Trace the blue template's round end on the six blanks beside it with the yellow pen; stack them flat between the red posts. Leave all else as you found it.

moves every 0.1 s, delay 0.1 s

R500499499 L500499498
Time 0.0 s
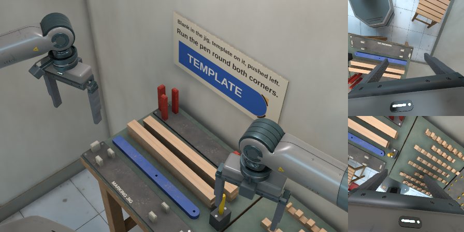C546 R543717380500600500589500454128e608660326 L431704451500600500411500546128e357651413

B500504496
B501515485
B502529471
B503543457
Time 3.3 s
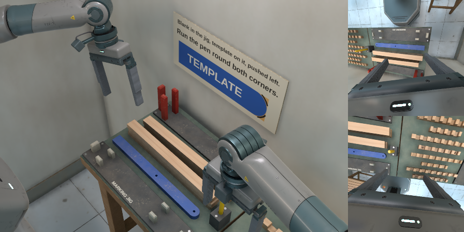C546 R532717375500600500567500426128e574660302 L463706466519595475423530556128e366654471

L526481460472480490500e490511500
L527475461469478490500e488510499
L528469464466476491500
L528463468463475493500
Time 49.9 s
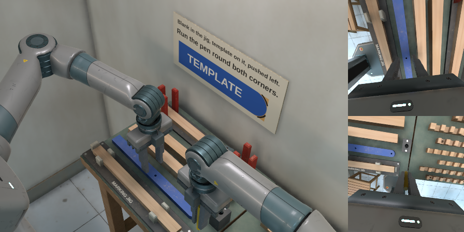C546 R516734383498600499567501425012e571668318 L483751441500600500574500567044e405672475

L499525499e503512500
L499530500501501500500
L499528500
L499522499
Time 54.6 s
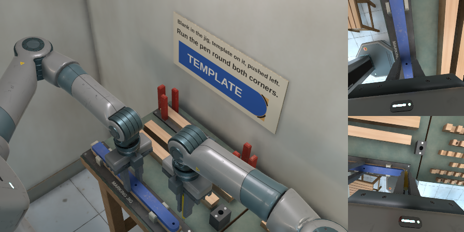C546 R506739394498600499567500425012e565671332 L469757428500600500574500567033e401676476

R493510501
R496506498
R498504497
R499504497
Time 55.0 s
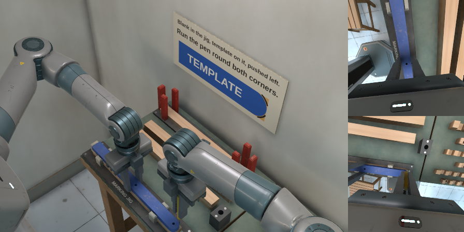C546 R504743395498600499567501425012e563674335 L469757428500600500574500567033e401676476

R499503496
R499501495
R499500494
R499500493
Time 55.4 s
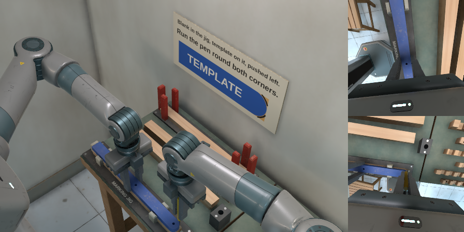C546 R504743394499600500567501425012e564674334 L469757428500600500574499567033e401676476

R498500493
R498500493
R497500493
R497499494
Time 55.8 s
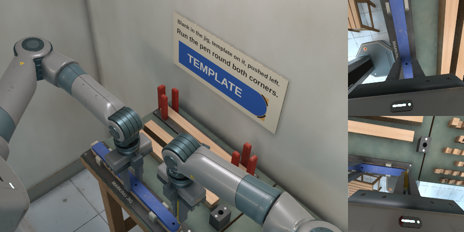C546 R504743393499600500567500425012e564674333 L469757428500600500574499567033e401676476

R496498494
R495496494
R494495495
R494496495
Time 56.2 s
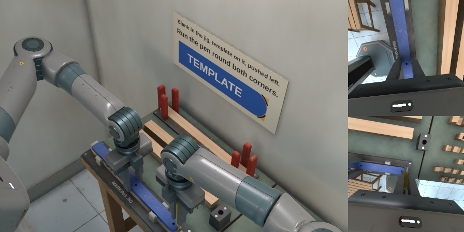C546 R503743391499600499567500425012e565674333 L469757428500600500574500567033e400676476

R494498496
R495500497
R496502499
R497504499
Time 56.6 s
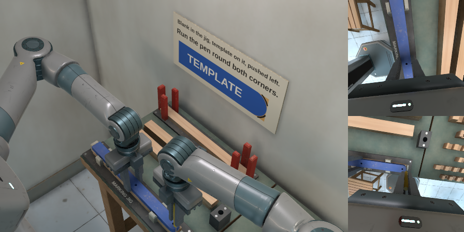C546 R501743389498600499567500425012e564674333 L469757428500600500574499567033e401676476

R497503499
R496501499
R494500499
R493500500
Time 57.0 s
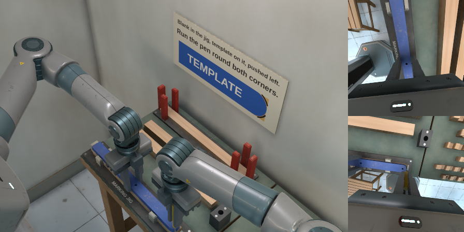C546 R500743389499600499567500425012e564674334 L469757428500600500574499567033e400676476

R493500500
R493500501
R494500502
R494500502
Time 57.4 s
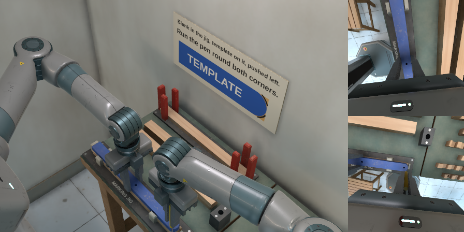C546 R498743389499600499567500425012e563675335 L469757428500600500574499567033e401676476

R495498502
R495495500
R497489496e500492499
R501484492e503486493
